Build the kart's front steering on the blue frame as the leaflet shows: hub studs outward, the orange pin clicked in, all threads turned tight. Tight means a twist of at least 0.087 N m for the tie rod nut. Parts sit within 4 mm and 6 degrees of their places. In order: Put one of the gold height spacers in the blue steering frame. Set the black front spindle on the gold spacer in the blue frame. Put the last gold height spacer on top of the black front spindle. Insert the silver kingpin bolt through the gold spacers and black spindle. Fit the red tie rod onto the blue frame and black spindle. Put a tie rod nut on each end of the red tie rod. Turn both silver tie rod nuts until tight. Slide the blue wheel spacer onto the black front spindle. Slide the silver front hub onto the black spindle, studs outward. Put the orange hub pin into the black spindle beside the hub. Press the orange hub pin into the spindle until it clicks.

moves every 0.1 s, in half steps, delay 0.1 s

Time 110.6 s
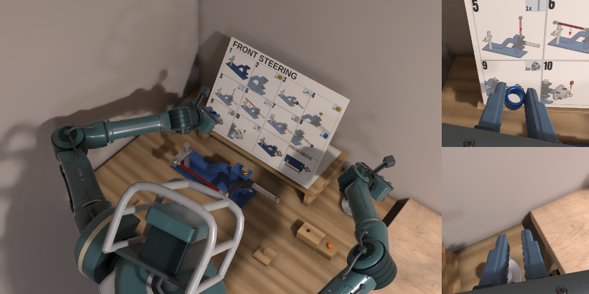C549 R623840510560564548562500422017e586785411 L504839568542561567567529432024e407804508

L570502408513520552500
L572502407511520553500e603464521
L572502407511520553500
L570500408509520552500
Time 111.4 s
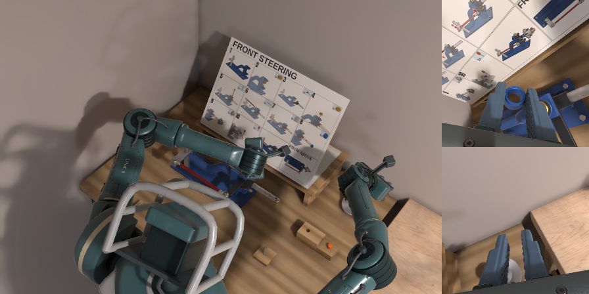C549 R623840510560564548562500422017e586785411 L534839528509571569501570428024e454792512

L569526409497524552500
L564540414494522551500
L558556420493524550500e607518434
L550564429491522546500e594516430
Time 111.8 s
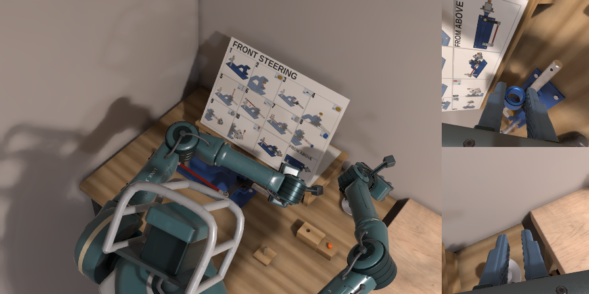C549 R623840510560564548562500422017e586785411 L548846509492573568462560430024e481791501

L528560455494514531500e559512449
L506550483498508513500e523514480
L496530497e504514500
hold
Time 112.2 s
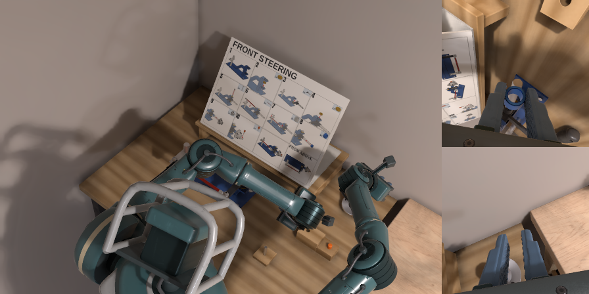C549 R623840510560564548562500422017e586785411 L553858501484573567445549433024e495795490

L500500500
hold
L502504503
L505524513500498500500
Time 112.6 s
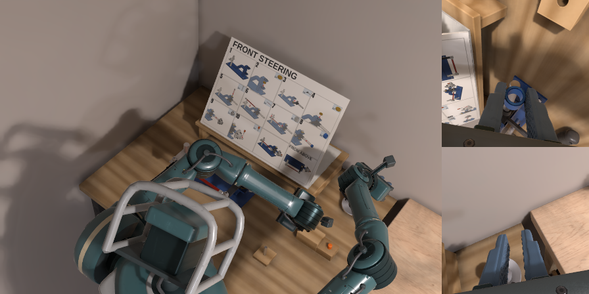C549 R623840510560564548562500422017e586784411 L553859501484573566445549433024e494796491

L507544521
L505538518500498500500
L503518510
L498506505500500500500
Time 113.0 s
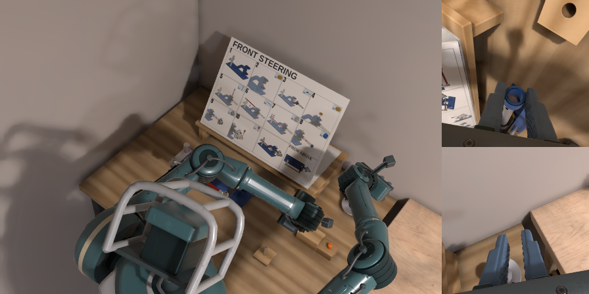C549 R623840510560564548562500422017e586784411 L554865504483573566446549432024e496800490

L494502506
L490500508
L489500509
L487500510
